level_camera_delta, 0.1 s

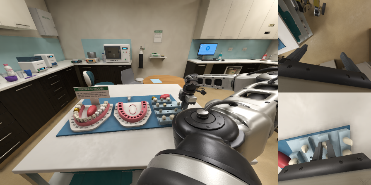R 295 387 495, 0 100 2, 11 2 -99, 15. L -444 47 -166, 0 100 0, -53 0 -85, 110. Base. Head -58 28. Camera 1288, 0 47 88, 100 0 0

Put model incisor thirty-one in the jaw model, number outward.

R500497500500500500485 B500500500 E500500
